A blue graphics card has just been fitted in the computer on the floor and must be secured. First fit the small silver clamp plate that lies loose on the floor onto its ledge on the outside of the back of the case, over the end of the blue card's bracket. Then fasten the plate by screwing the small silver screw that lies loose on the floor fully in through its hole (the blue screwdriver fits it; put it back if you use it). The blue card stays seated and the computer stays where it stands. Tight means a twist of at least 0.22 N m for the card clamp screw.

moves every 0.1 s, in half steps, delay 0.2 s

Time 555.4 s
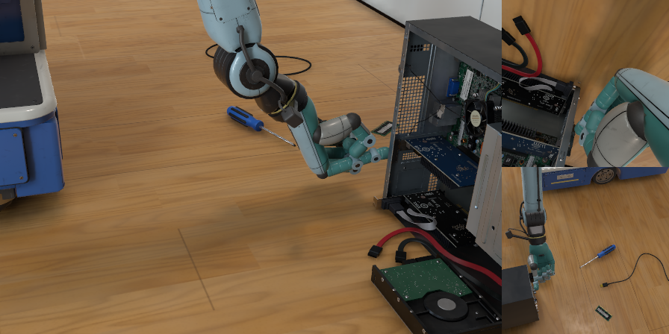C529 R555624492599509514489599512000t525552596i521554647m507552589r488548579l473546571e459488482

R504486500
R504484500i499503501
R504484500
R503484499i499504501
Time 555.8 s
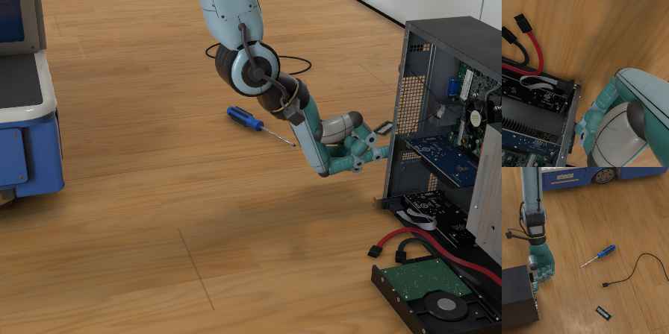C529 R555623492599510514488599512000t525552596i521555647m507552589r488548579l473546571e460486482

R498488499i499504501
R494492501
R490502501
R490512501
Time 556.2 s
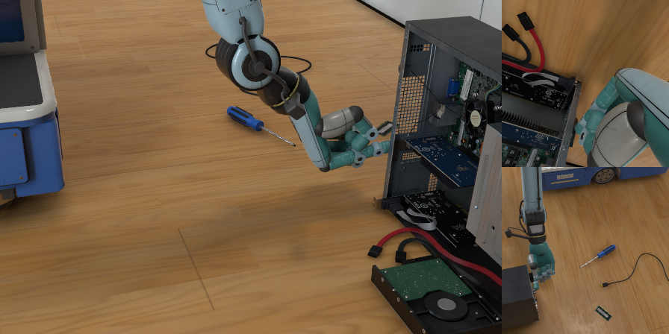C529 R555621492599509514489599512000t525552596i521555648m507552589r488548579l473546571e460484482

R493518500i500502501
R500520500
R504516500
R509510501
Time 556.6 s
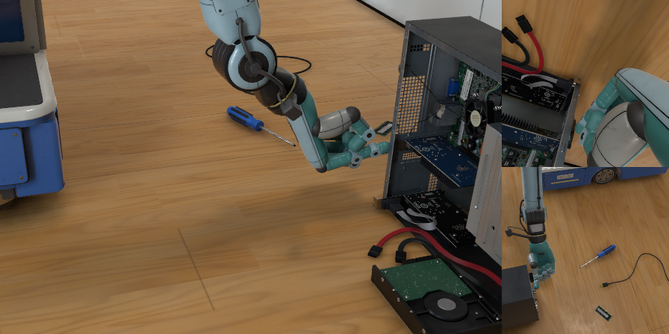C529 R554623492599510514489599512000t525552596i521556648m507552589r488548579l473546571e459486482

R510504499
R510496499
R506492499
R504490500
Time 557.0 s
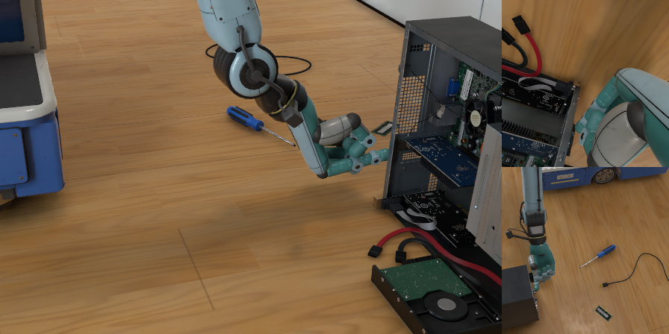C529 R555624492599509514489599512000t525552596i521557648m507552589r488548579l473546571e459488482

R504486500i500499500
R504486500
R504484500i500497499
R503484499
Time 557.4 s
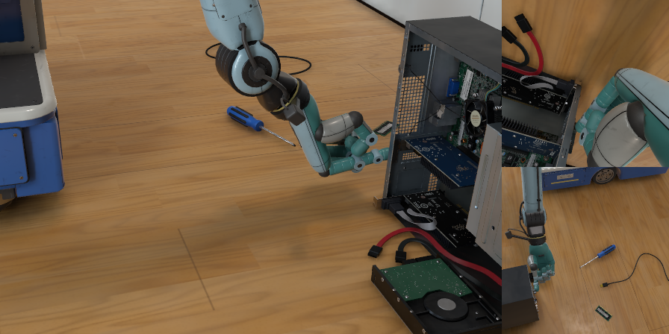C529 R555623492599510514488599512000t525552596i520559649m507552589r488548579l473546571e460486482

R494486501i500497499
R488488504
R482498510
R482504515i500501500
